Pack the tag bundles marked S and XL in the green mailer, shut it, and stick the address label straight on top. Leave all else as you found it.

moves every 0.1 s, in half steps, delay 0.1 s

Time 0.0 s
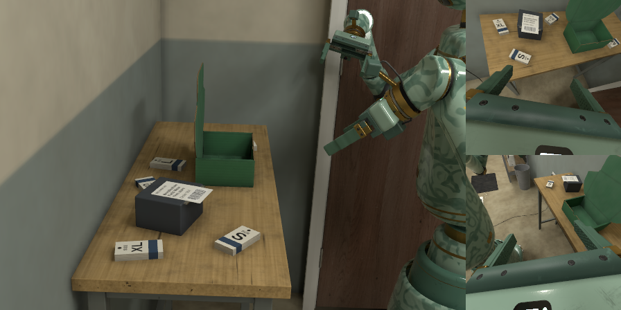C521 R583569622465550421406477527110e638601684 L555581487435566537549498587110e628603448

hold
L501496498e520480488
L501490498e550446469
Re515494497 L503482499e553432467
R503502499e521490495 L502476501e532446481
Re527486491 L502470501e514458489
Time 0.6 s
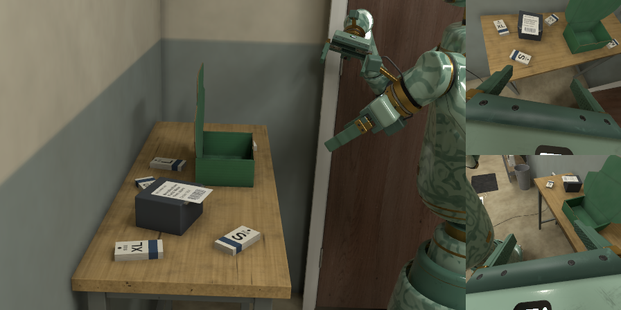C521 R583569622465550421406477527110e640600683 L555578487435566537548498587110e635594444

Re530482491 L502466501e508460493
Re532480490 L503462499e505458494
R502500501e532476490 L501460498e505456494
Re532474490 L500458500e504454493
R500500500e532474490 L499460502e504454493
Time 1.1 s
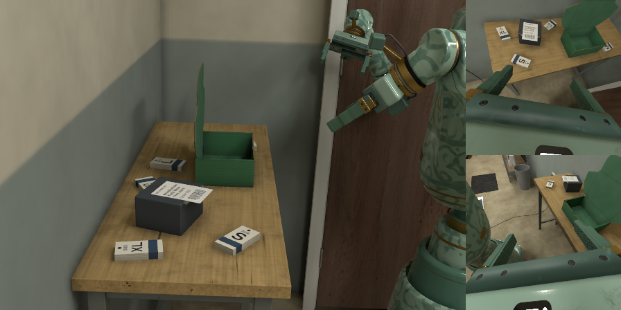C521 R583569622465550421406477527110e648596681 L555568487435566538549498587110e637582441

Re528474490 L500462500e504456493
R500498500e525476490 L500466500e505462496
Re520480492 L500470500e503468495
R500498500e514484494 L500476500e502474496
R502498501e511490497 L500484500e502482496
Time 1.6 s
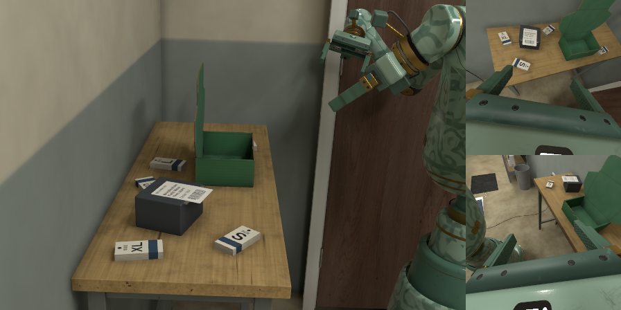C521 R583569622465550421406477527110e655589678 L555559487435566537549498587110e638571439

Re505494498 Le501488498
hold
hold
hold
R501498498
R497498496499500502500
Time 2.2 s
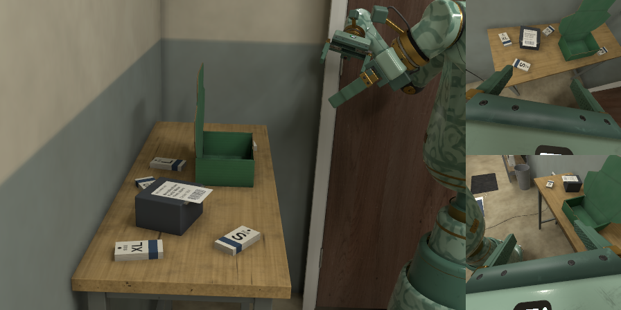C521 R583569622465550421406478527110e656588678 L555558487435566537548498587110e638569439

R494498495495500504500e504500502 L500498500
R489496490494500508500e509498505
R484496487490502511500e510500503
R481494484486504513500e512502502
R478492482484506514500e514502503
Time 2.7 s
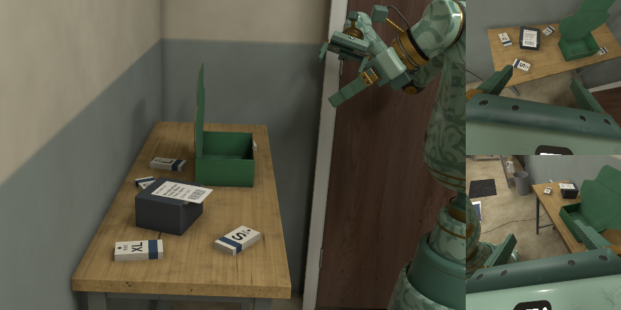C521 R580568620461543418408473529110e657588678 L555558487435566537548498587110e638568439

R474490480481506515500e514500503
R471488483477510518500e517502502
R470486484474514516500e521502502
R468484488469516516500e521502502
R466484496468520515500e523500503
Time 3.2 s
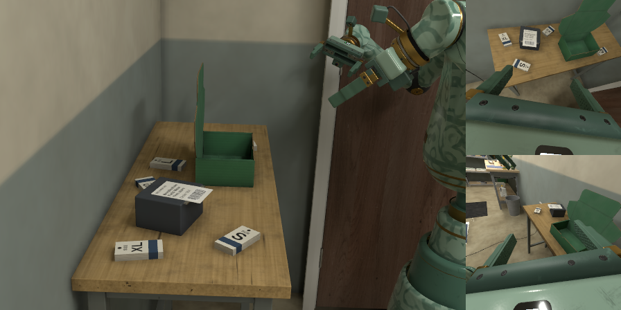C521 R572565615449520416416468543110e661588679 L555558487435566537548498587110e638568439

R462490508467526512500e525502504
R461492518466532509500e525500504
R460500529465536507500e525500504
R464508540467538503500e525500504
R467520551469542500500e525500504
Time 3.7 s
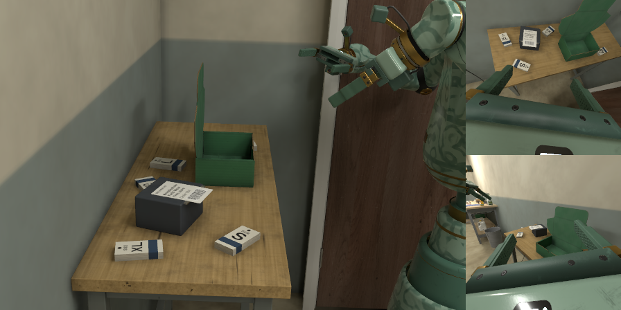C521 R562564619428491431434479572110e667588680 L555558487435566537548498587110e638568439

R469530560471546499500e525498504
R475540566475546496500
R484550570480546492500
R492556572483546489500
R500560570489544487500e518490509
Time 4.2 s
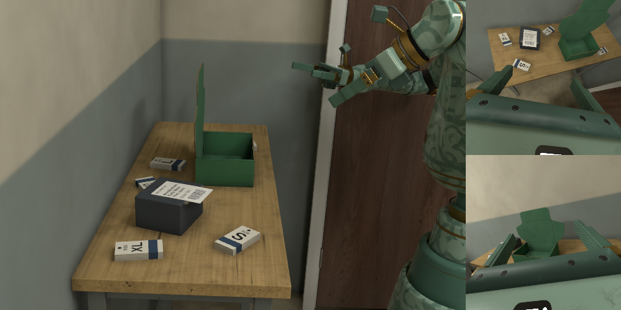C521 R556575636407483469468501595110e674588680 L555558487435566537548498587110e638568439

R505560564491540486500e514492507
R512556560495536488500e513494505
R514550552497532489500e512496504
R516542542498526490500e510496503
R515534532500520491500e508498502
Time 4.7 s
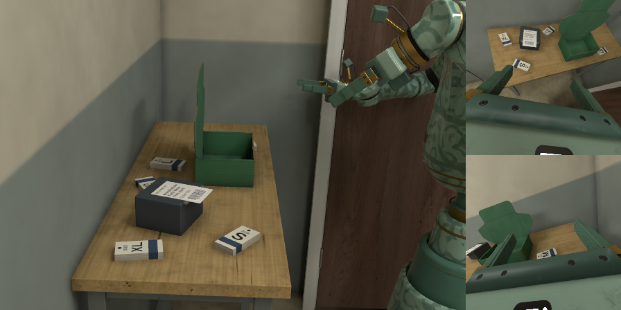C521 R558590651400493502501509600110e678586682 L555558487435566537548498587110e638568439

R510524523499514493500e504498500
R507514513500510496500e503500499
R503506506
hold
hold
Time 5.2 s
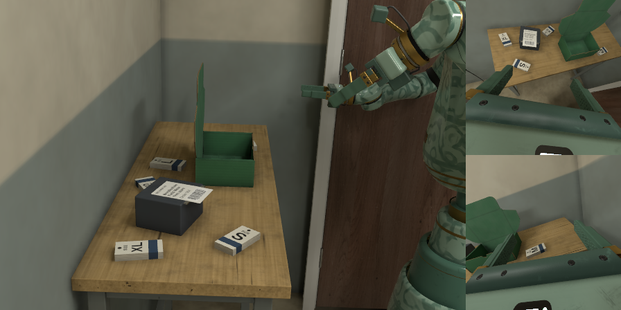C521 R560594656401497512511508599110e679586682 L555558487435566537548498587110e638568439

hold
R501498498e512520481
Re523542456
Re529550440
R500498500e524548436
Re520544436
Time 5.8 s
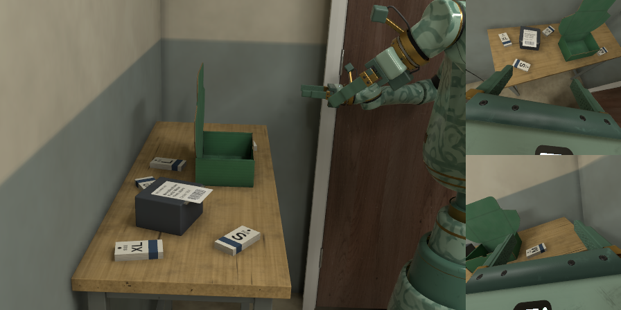C521 R560594656401497511511508599110e683593674 L555558487435566537548498587110e638568439

Re514540438
R502498501e511534440
Re506530445
Re503524450
Re500518464
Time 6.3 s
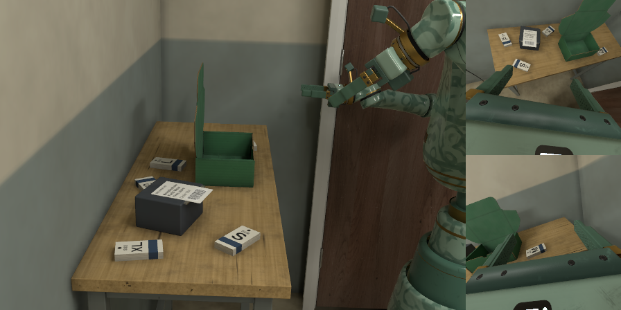C521 R560594656401497511511509599110e686603659 L555558487435566537548498587110e638568439

hold
hold
hold
L500500500
L496506495501496498500
L489518487502490496500
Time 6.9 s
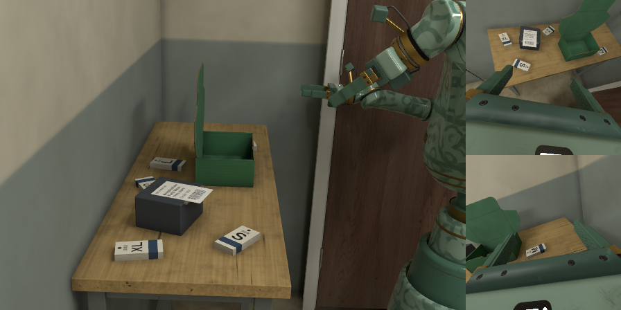C521 R560594656401497512511508599110e687605654 L555558487435566537548498587110e638568439

L481534479502480492500e497520510
L474550471503472490500e494528515
L468566466502466488500e495532518
L467582463504460484500e493536521
L468592466502454483500e491542527
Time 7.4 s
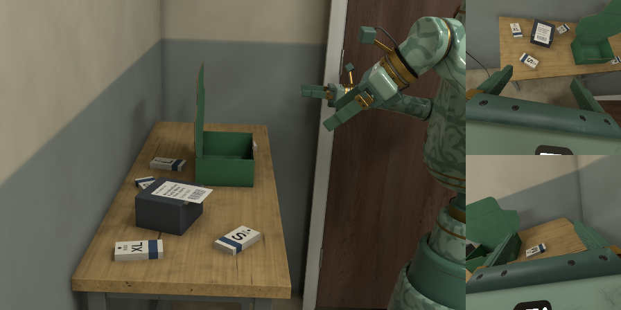C521 R560594656401497512511508599110e687605654 L548571480434571524527492596110e637576443

L469604468500450482500e488546532
L473608477497450485500e485548537
L478610486495452488500e485550542
L482606500491452491500e481550546
L485596515489456494500e477546549
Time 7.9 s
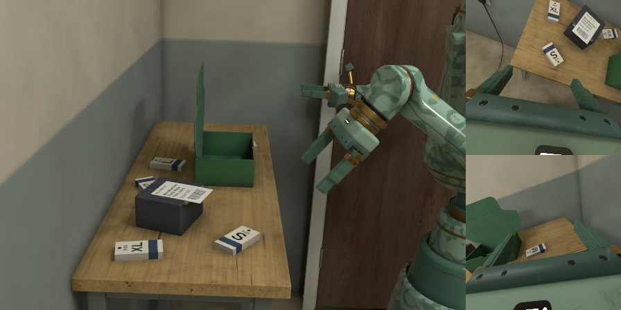C521 R560594656401497512511508599110e687605654 L541599474440580495482493598110e633588453

L487582529486460502500e476544551
L489566539485464508500e475542552
L489548548485470512500e476536551
L488530554485478517500e475530548
L490516558485484519500e477524544
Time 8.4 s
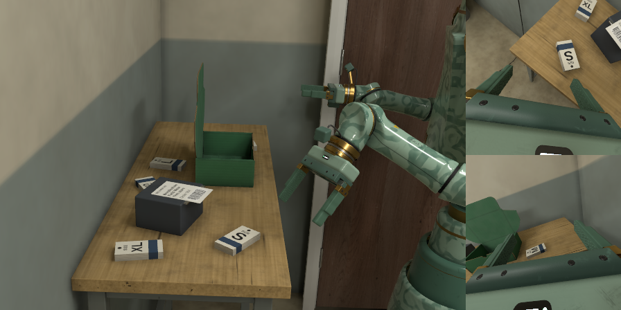C521 R560594656401497512511508599110e687605654 L538616482443576468453502588110e627597464

L491506556489488521500e482520540
L493498553491490522500e484516535
L496494543493494519500e486512527
L497494532495496513500e491508518
L499494520498498508500
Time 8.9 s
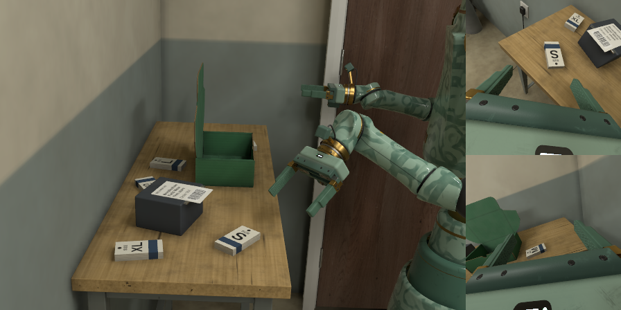C521 R560594656401497512511508599110e687605654 L535618496435561454443501582110e622602474

L500496509500500504500
hold
hold
hold
B503499503
